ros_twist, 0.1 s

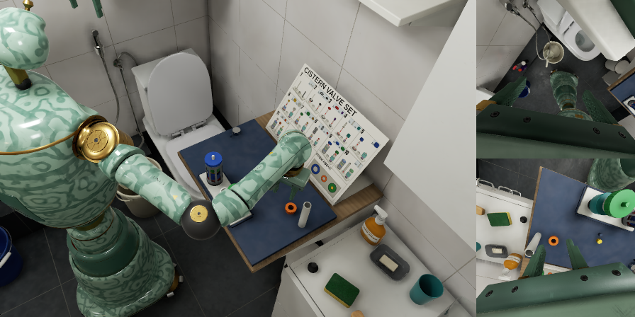R 267 -651 189, 0 2 -100, -2 100 2, 41. L 478 246 392, 0 0 -100, 0 -100 0, 110. Base. Camera -319 -826 1115, 53 30 -79, 50 -87 1

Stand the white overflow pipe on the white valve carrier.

right_twist: {linear: {x: 0.060, y: -0.178, z: -0.039}, angular: {x: 0.02, y: 0.00, z: 0.36}}
right_gripper: {position: 0.041}
left_twist: {linear: {x: 0.000, y: 0.000, z: 0.000}, angular: {x: 0.00, y: 0.00, z: 0.00}}
left_gripper: {position: 0.110}
cmd_vel: {linear: {x: 0.000, y: 0.000}, angular: {z: 0.00}}
